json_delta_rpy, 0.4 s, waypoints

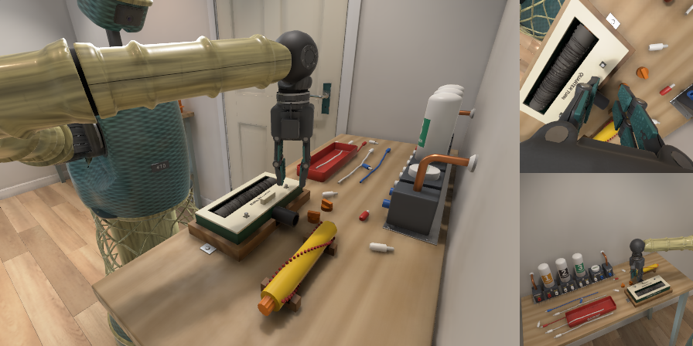R 677 96 108, 1 0 -100, 85 53 1, 34. Camera 984 -297 335, -66 63 -41, 70 71 -3

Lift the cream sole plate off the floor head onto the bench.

{"arm": {"position": {"x": -23.1, "y": -42.4, "z": -16.3}, "rotation": {"roll": -0.1, "pitch": 0.3, "yaw": -17.3}}}
